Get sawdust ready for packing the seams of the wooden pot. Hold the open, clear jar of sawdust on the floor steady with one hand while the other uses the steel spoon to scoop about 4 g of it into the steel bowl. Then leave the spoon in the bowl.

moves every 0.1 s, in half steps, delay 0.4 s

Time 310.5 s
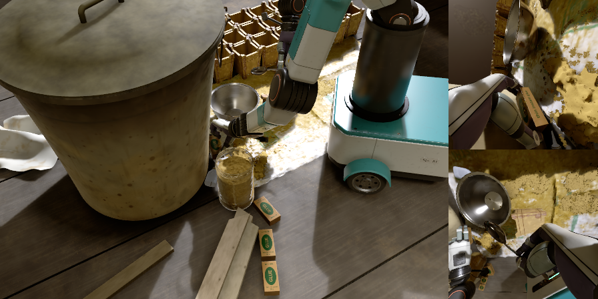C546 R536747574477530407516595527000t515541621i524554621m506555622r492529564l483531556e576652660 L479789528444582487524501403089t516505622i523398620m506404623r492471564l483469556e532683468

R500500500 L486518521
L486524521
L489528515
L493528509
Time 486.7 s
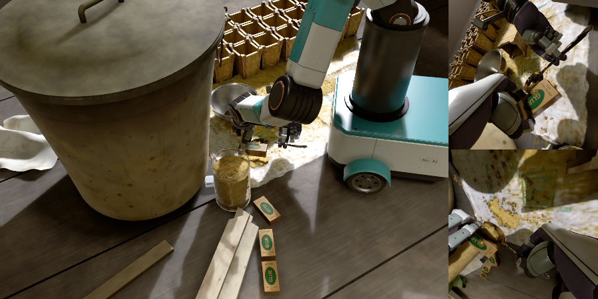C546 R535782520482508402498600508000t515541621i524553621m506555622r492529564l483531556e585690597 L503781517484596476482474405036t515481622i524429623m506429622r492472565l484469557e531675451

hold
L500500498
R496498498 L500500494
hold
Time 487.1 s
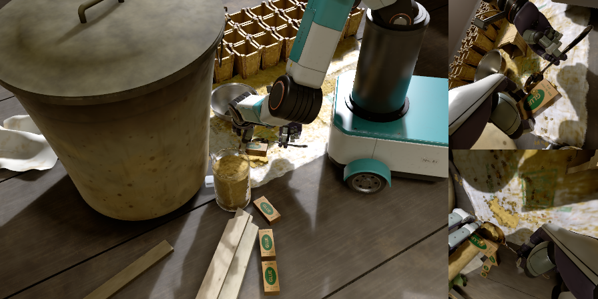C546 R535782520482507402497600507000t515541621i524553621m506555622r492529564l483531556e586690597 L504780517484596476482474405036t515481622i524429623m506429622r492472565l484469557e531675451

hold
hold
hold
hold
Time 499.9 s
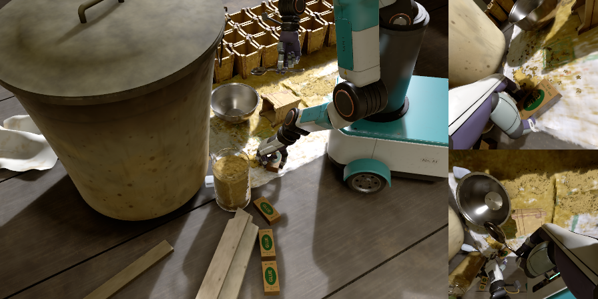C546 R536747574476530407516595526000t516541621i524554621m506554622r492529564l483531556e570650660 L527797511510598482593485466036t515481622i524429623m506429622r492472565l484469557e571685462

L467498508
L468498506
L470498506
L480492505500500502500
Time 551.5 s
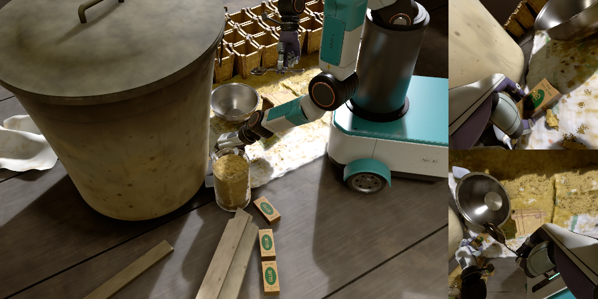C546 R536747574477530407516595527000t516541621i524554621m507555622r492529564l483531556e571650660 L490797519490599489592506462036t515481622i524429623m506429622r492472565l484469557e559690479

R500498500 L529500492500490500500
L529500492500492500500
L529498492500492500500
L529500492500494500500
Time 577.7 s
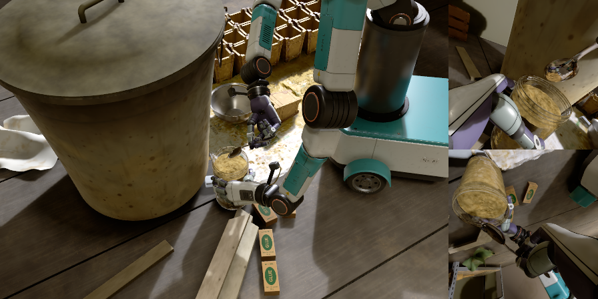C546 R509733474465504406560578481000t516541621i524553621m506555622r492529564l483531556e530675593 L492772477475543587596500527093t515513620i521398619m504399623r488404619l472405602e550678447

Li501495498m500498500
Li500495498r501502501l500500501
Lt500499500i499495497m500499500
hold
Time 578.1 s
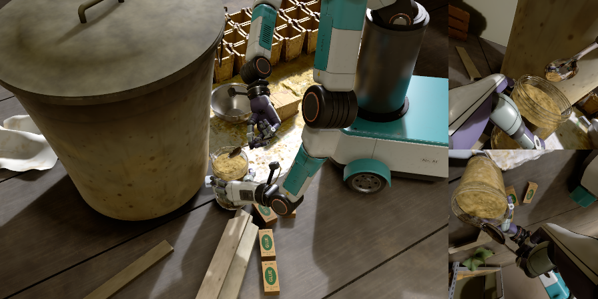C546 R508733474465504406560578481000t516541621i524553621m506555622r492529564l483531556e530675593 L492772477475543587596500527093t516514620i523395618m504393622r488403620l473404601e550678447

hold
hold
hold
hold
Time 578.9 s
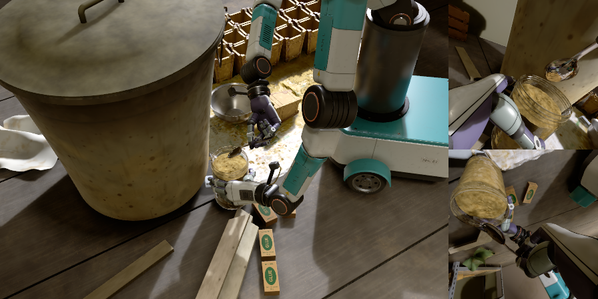C546 R509733474465504406560578481000t516541621i524553621m506555622r492529564l483531556e530675593 L492772477475543587596500527093t516515620i523388614m504391622r488402620l472405602e550678447

L499498512
L499498508
hold
hold
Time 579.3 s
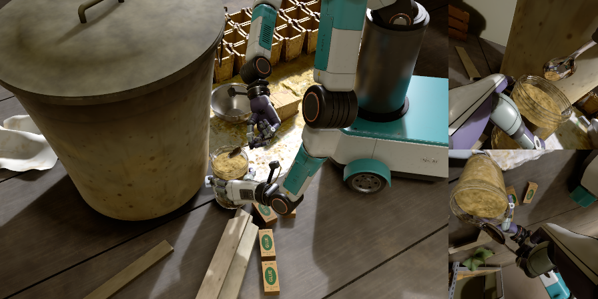C546 R508733474465504406560578481000t516541621i524553621m506555622r492529564l483531556e530675593 L493772478475543587596500527093t516515620i523388614m504391622r488402620l472405602e550678447

hold
hold
hold
hold
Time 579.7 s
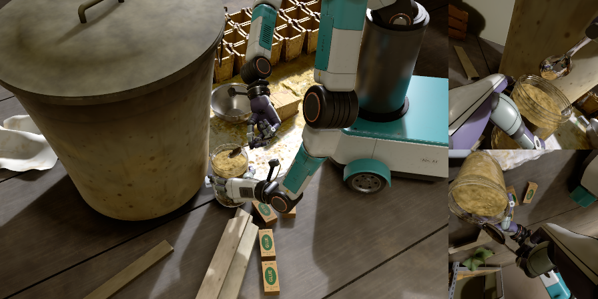C546 R509733474465504406560578481000t516541621i524553621m506555622r492529564l483531556e530675593 L492772480475543587596500527093t516515620i523388614m504391622r488402620l472405602e551678447

Lt500499500i500501501r500501500l500498499
Rt501511495m500496498 Lt500499500i500501500r500499500l500501500
Lt500501500i500499500l500499500
Lt500501499i500498498m500499499
Lt500502499i500497498m500498499r500499500
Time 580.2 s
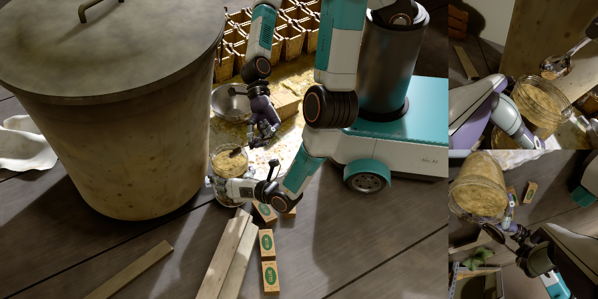C546 R508733474465504406560578481000t516541621i524553621m506555622r492529564l483531556e530675593 L492772480475543587596500527093t516515620i523388614m504391622r488402620l472405602e551678447

L500500500t499502499m500497499l500499499
Lt499505498i500495497m500495497r500496500l500496498
L500498500t501505498i499497498m500494495r500490497l500494497
Lt500503498i499500499r500487494l500495497
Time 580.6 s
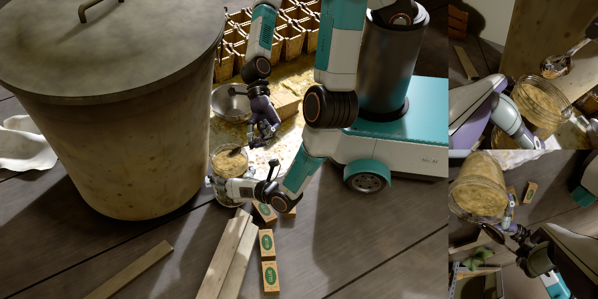C546 R508733474465504406560578481000t515541621i524553621m507555622r492529564l483531556e530675593 L492772480475543587596500527093t516516619i523387614m504391621r488401620l472404601e551678447

Li499502501m500498498r500491495l500492494
L500500502r499493496
Ll500495496
Li500501500l500495496
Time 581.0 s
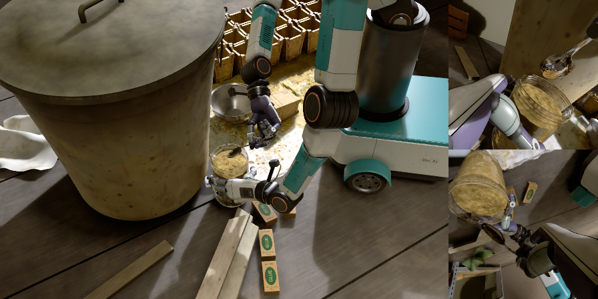C546 R509733474465504406560578481000t515541621i524553621m507555622r492529564l483531556e530675593 L492772480475543587596500527093t515521617i523383611m504386618r488396619l472400599e551678447

Lr500499499
L500500500
L498500506
L497498510
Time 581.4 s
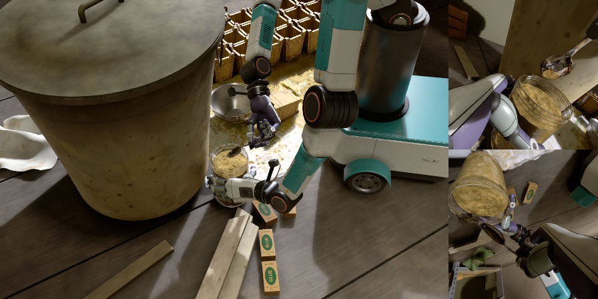C546 R508733474465504406560578481000t515541621i524553621m507555622r492529564l483531556e530675593 L492772480475543587596500527093t515521616i522385612m504384616r487385614l472392594e550678447

L495498512
L495498508
L494498506
hold
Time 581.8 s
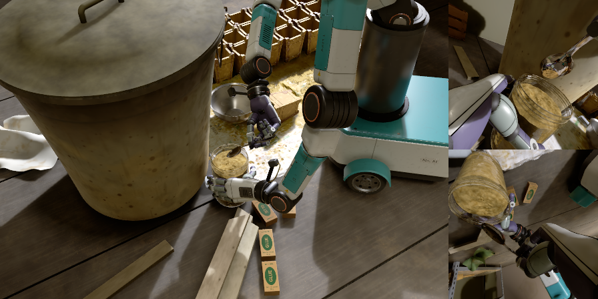C546 R508733474465504406560578481000t515541621i524553621m507555622r492529564l483531556e530675593 L492772480475543587596500527093t515521616i522386612m504383616r487384613l472388591e550678447

L496500502
hold
Lt500499500
hold
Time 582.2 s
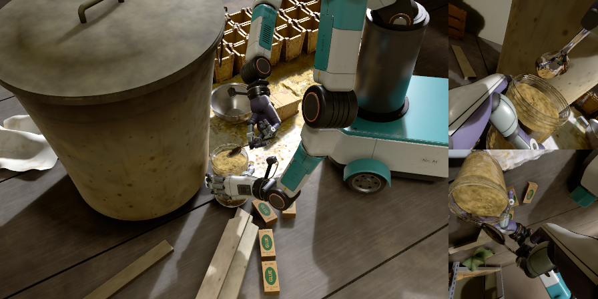C546 R509733474465504406560578481000t515541621i524553621m507555622r492529564l483531556e530675593 L491772482475543587596500527093t515521616i522386612m504383616r487384613l472388591e550678447

hold
hold
hold
L498498496
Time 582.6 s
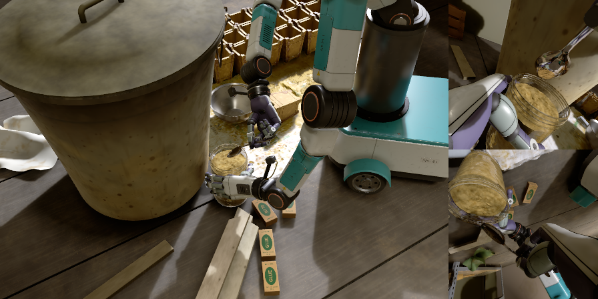C546 R509733474465504407560578481000t515541621i524553621m507555622r492529564l483531556e530675593 L490772483476543587596500527093t515521616i522386612m504383616r487384613l472388591e550678448

hold
Lt500501500
hold
hold
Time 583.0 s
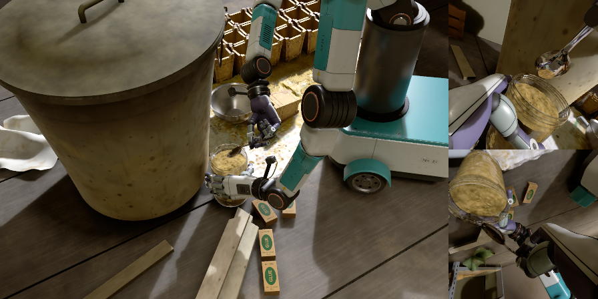C546 R509733474465504406560578481000t515541621i524553621m507555622r492529564l483531556e530675593 L490772483476543587596500527093t515521616i522386612m504383616r487384613l472388591e550678447

Rt503511495
hold
hold
Lt497498501m500503502r499505502
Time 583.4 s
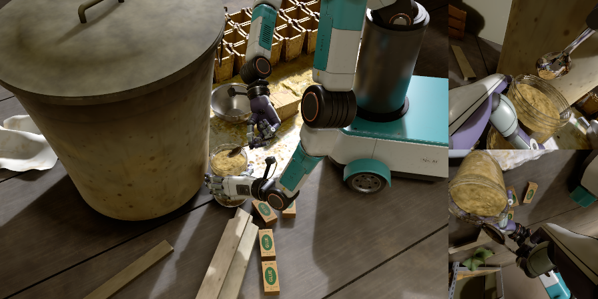C546 R508733474465504406560578481000t515541621i524553621m507555622r492529564l483531556e530675593 L490772482475543587596500527093t515521616i522386612m504383616r487384613l472388591e550678447

Lt498494502m500505501
Lt498494502m500505501r500505502
Lt499494502m500505501r500505502
Lr500505502
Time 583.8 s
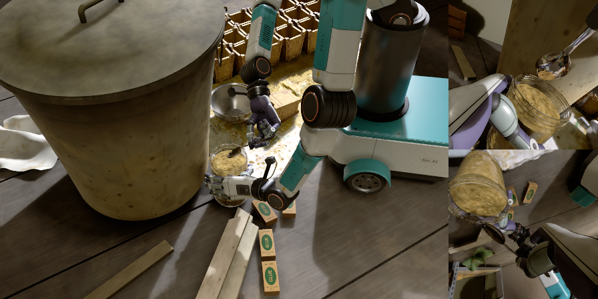C546 R508733474465504406560578481000t516541621i524554621m507555622r492529564l483531556e530675593 L490772482475543587596500527093t515522616i522386612m504383616r487384613l472388591e550678447

Lt499496501m500503501r500506502
Lt498497501m500503501r500506502
Lm500502501r500506502
Lt498498501m500502502r500506501
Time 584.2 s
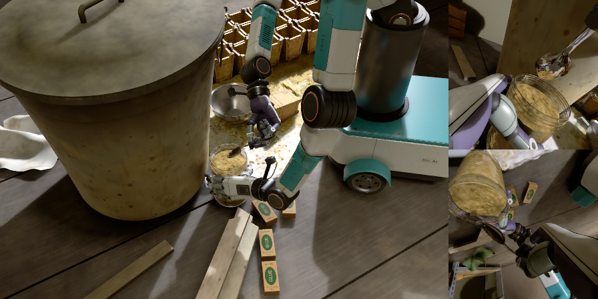C546 R508733474465504406560578481000t516541621i524554621m507555622r492529564l483531556e530675593 L490772482475543587596500527093t513518617i522386612m504389618r487390615l472388591e550678447

Lm500503501r500506501
Lm500504501r501506501
Lm500504501
Lr501505501
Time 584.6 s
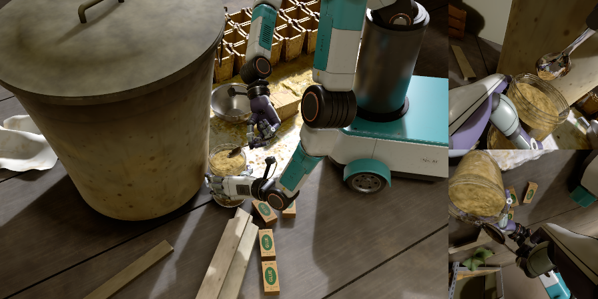C546 R508733474465504406560578481000t516541621i524553621m507555622r492529564l483531556e530675593 L490772482475543587596500527093t512515618i522386612m504393619r487397618l472388591e550678447

Lr501505501
L502500504
Lr500505501
hold
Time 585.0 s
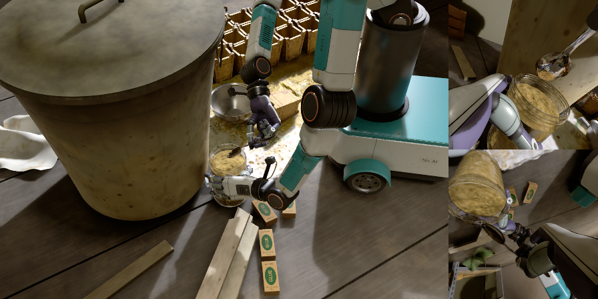C546 R508733474465504406560578481000t516541621i524553621m507555622r492529564l483531556e530675593 L490772482475543587596500527093t511516618i522386612m504395620r487400618l472388591e550678447

hold
L502498502
L500498502
hold
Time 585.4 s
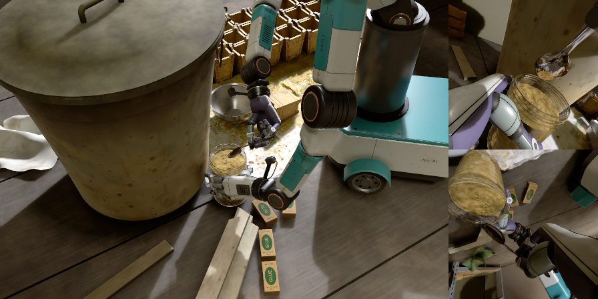C546 R509733474465504406560578481000t516541621i524554621m507555622r492529564l483531556e530675593 L490772482475543587596500527093t511516619i522386612m504396621r488401618l472388591e550678447

hold
hold
hold
hold
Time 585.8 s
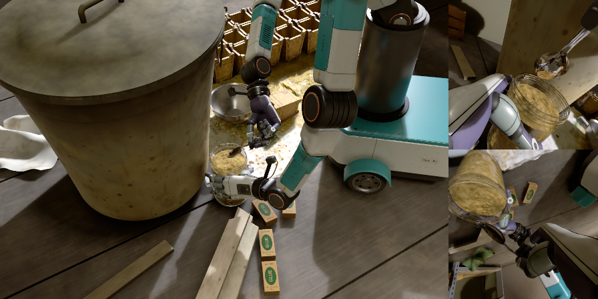C546 R508733474465504406560578481000t516541621i524554621m507555622r492529564l483531556e530675593 L490772483475543587596500527093t511516619i522386612m504396621r487401619l472388591e550678447

Lm500502501r500503501
Lr500504501
Lr500505501
Lm500502501r501506501
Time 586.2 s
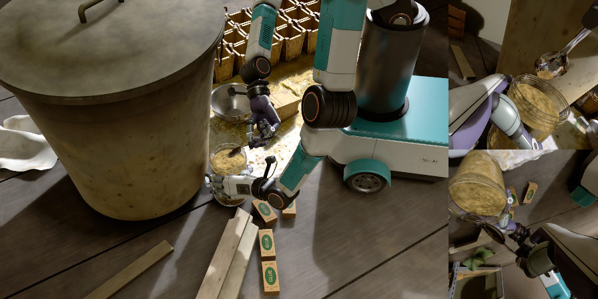C546 R508733474465504406560578481000t516541621i524554621m507555622r492529564l483531556e530675593 L490772483476543587596500527093t511516619i522386612m504396621r487401619l472388591e550678447

hold
Lm500502501
Lm500503501
L502500500
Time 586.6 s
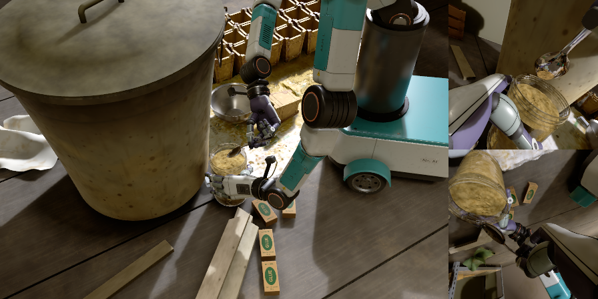C546 R508733474465504406560578481000t516541621i524554621m507555622r492529564l483531556e530675593 L490772483476543587596500527093t511516619i522386612m504396621r487401619l472388591e550678447

hold
hold
hold
hold
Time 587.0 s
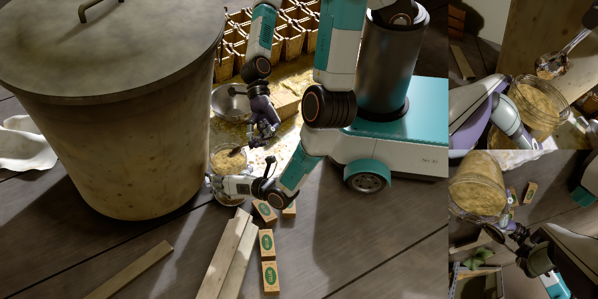C546 R508733474465504407560578481000t516541621i524554621m507555622r492529564l483531556e530675593 L490772483476543587596500527093t511516619i522386612m504397622r488402619l472388591e550678447

Rt501511496i498494498m499496499
L500500496
L498500498
hold
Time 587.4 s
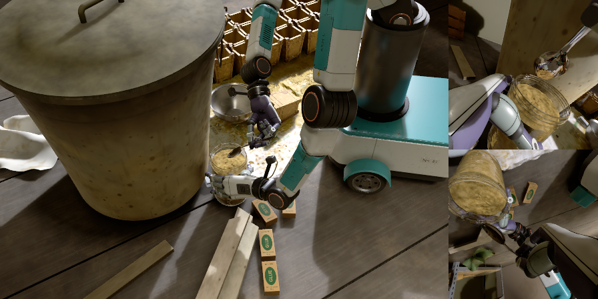C546 R509733474465504406560578481000t516541621i524554621m507555622r492529564l483531556e530675593 L490772483475543587596500527093t511516619i522386612m504397622r488402619l472388591e550678447

hold
hold
hold
hold
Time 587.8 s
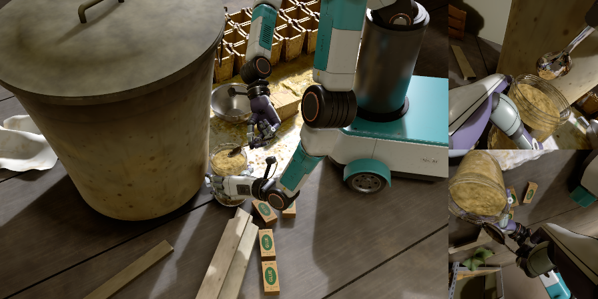C546 R508733474465504406560578481000t515541621i524554621m506555623r492529564l483531556e530675593 L490772482475543587596500527093t512516619i522386612m504398622r488403619l472388591e550678448

hold
hold
R495500512492502499500
R488504525486506495500
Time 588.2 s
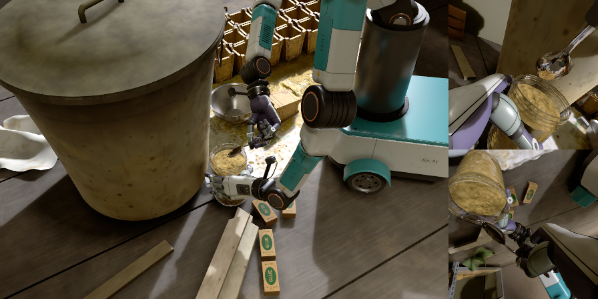C546 R508733474465504406560578481000t515541621i524554621m506555623r492529564l483531556e530675593 L490772483475543587596500527093t512516619i522386612m504398622r488403619l472388591e550678448

R482516531481506487500
R480524530478504479500
R483536521482504475500
R489542511488502475500
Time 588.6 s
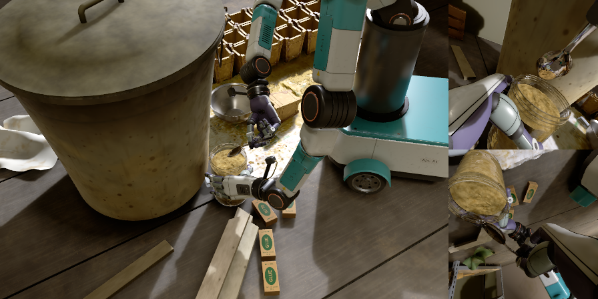C546 R508733475465502407560577479000t515541621i524554621m506555623r492529564l483531556e532676594 L490772483475543587596500527093t512516619i522386612m504398622r488403619l472388591e550678448

R494542502491500481500
R496542500495500488500e497498452
R496542500497502492500e487492455 L500500500
R496536502 L500498500
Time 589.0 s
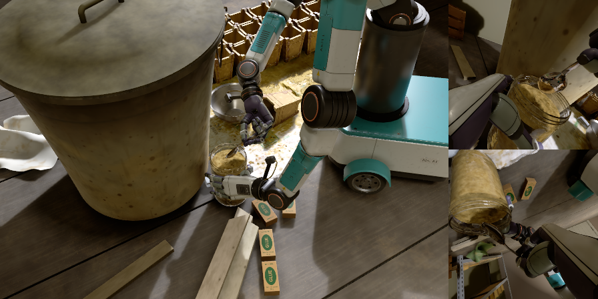C546 R504739481461495408569564467000t515541621i524554621m506555623r492529564l483531556e544684592 L490772483475543587596500527093t512516619i522386612m504398622r488403619l472388591e550678448

R502522500504500506500
R508508497507498518500
R510502499510496527500 L500500500
R510502501512494533500
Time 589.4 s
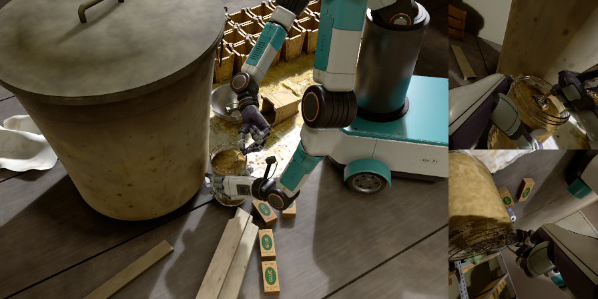C546 R503748482460495409576554464000t515541621i524554621m506555623r492529564l483531556e545683581 L490772482475543587596500527093t512516619i522386612m504398622r488403619l472388591e550678448

R510504501512492533500t502511495i499495498m500495497
R510502501510490533500
R508502503510490533500
R506504504508490533500
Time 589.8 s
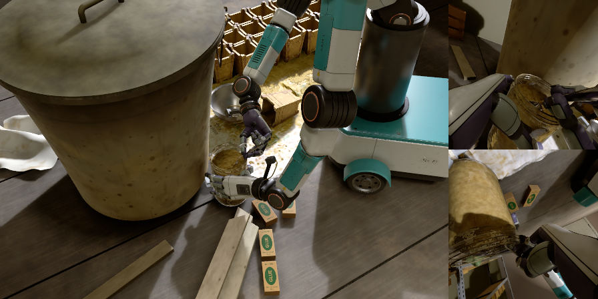C546 R504751481461494408571561466000t515541621i524554621m506555623r492529564l483531556e545684581 L490772483475543587596500527093t511516619i522386612m504398622r488403619l472388591e550678448

R506504504508490533500
R506504506509490535500
R504504506507490536500
R506506506506490534500
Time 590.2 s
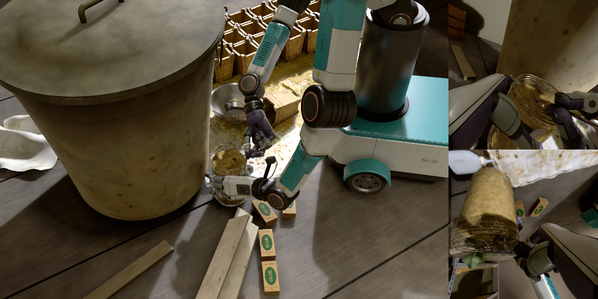C546 R506752482470493405552582478000t515541621i524554621m506555622r492529564l483531556e546684586 L490772483475543587596500527093t511516619i522386612m504398622r488403619l472388591e550678448

R504506506506492534500
R504504504507494536500
R502494502504496534500
R502484502504496530500 L500498500
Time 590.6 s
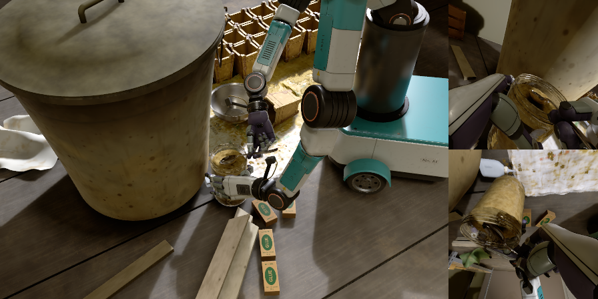C546 R508753483480492402530594486000t515541621i524554621m506555622r492529564l483531556e547685588 L490772483475543587596500527093t511516619i522386612m504398622r488403619l472388591e550678448

R498480502504498522500
R498480500501500514500
R500486498500500506500
hold
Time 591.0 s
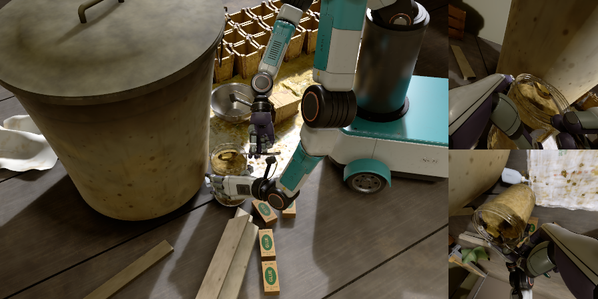C546 R509754484487492401505600491000t515541621i524554621m506555622r492529564l483531556e549685590 L490772483475543587596500527093t511516619i522386612m504398622r488403619l472388591e550678448

hold
hold
R500500502
hold
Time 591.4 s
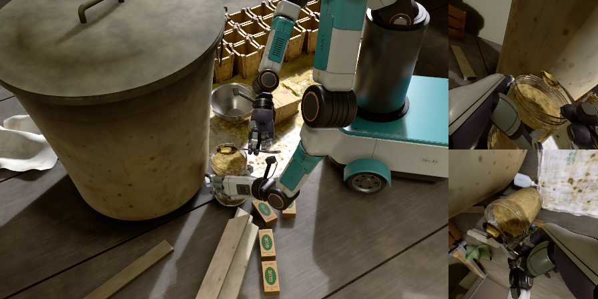C546 R509750484488492401493600493000t515541621i524554621m506555622r492529564l483531556e546684594 L490772483475543587596500527093t511516618i522386612m504398622r488403619l472388591e550678448

hold
hold
hold
hold
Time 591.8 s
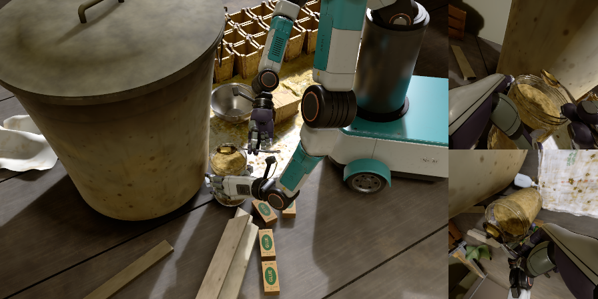C546 R509750484488493401493600493000t515541621i524554621m506555622r492529564l483531556e546684594 L490772483475543587596500527093t511516618i522386612m504398622r488403619l472388591e550678448

hold
R503498520502500500500e511504519
R507498544506498500500e519504541
R507500566508498499500
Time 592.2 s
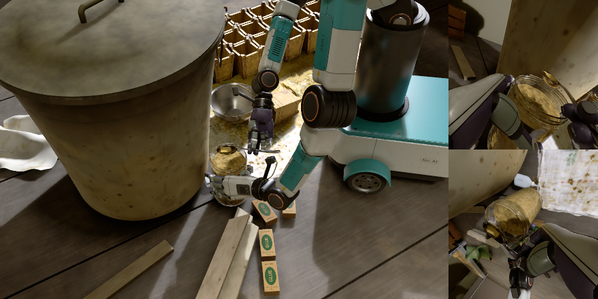C546 R509750484488493401494600493000t515541621i524554621m506555622r492529564l483531556e546684594 L490772483475543587596500527093t511516618i522386612m504398622r488403619l472388591e550678448

R508500578510498497500
R510502583512498495500
R510502583512498497500
R508504584512498497500e507480566
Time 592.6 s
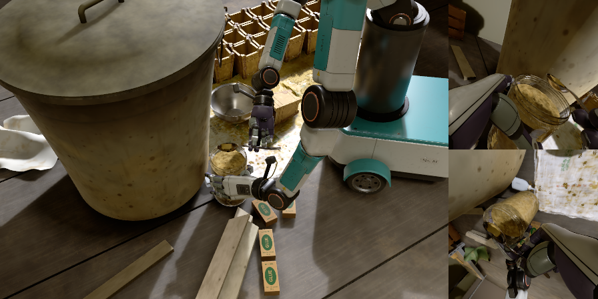C546 R510750489489495401494600496000t515541621i524554621m506555622r492529564l483531556e548684599 L490772483475543587596500527093t511516618i522386612m504398622r488403619l472388591e550678447

R508508586512498495500
R504510584512496495500
R504512584512496495500
R504514584512496495500e497474548
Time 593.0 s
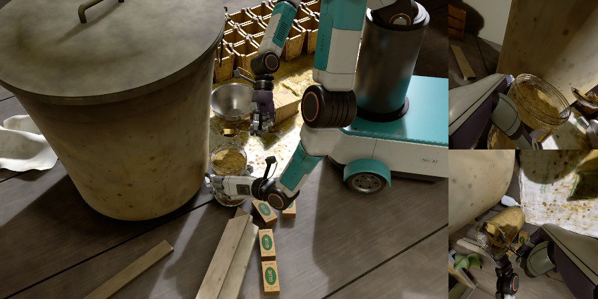C546 R511751507490504401496600504000t515541621i524554621m506555622r492529564l483531556e552682614 L490772483475543587596500527093t511516618i522386612m504398622r488403619l472388591e550678448

R504516582514496495500e495472544
R502520582514496495500
R500522582514496493500
R500522582514496493500
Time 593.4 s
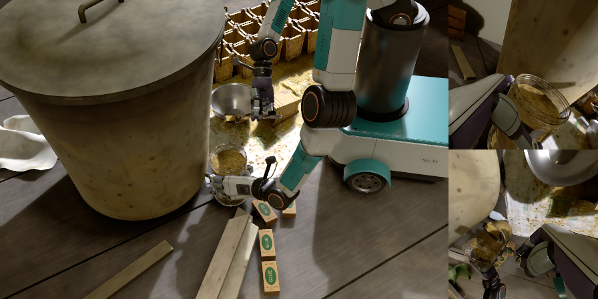C546 R513754525493514401500599514000t515541621i524554621m506555622r492529564l483531556e553677626 L490772483475543587596500527093t511516618i522386612m504398622r488403619l472388591e550678448

R498520582514494495500i498494498m500496499
R500522582516494495500
R500524580516496493500e493480521
R499522574518494493500
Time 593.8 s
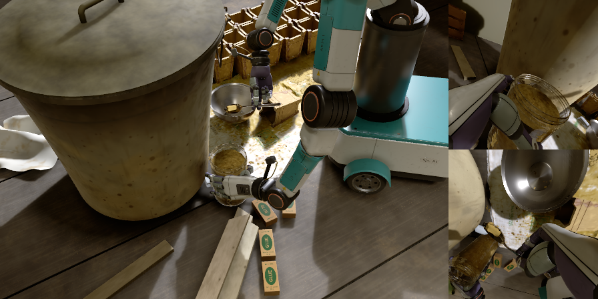C546 R514759544496524403504597524000t516541621i524554621m506555622r492529564l483531556e552671635 L490772483475543587596500527093t511516618i522386612m504398622r488403619l472388591e550678448

R499520568522492492500
R497516546528490492500 L500500500
R496510526532488492500 L500500500
R495506512534488492500
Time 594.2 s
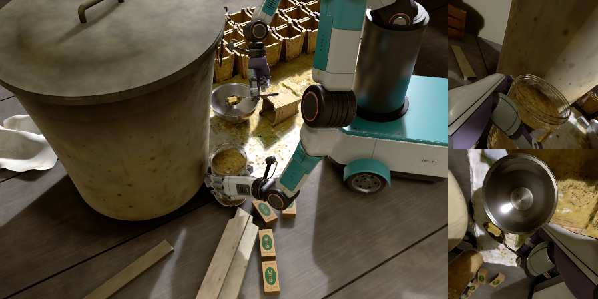C546 R514764562501535406508593535000t515541621i524554621m507555623r492529564l483531556e552667641 L490772482475543587596500527093t511516619i522386612m504398622r488403619l472388591e550678447

R496506506534488492500
R496506502532488494500
R496506500532486494500e458500467
R496506500533486492500
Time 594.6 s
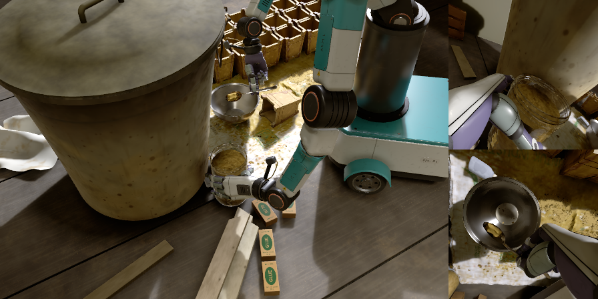C546 R513769573511552415510584553000t515541621i523554621m507555623r492529564l483531556e548664641 L490772482475543587596500527093t511516619i522386612m504398622r488403619l472388591e550678448

R494506500533488492500
R494508500534488494500
R496508502534486494500 L498498500
R496506500531486492500
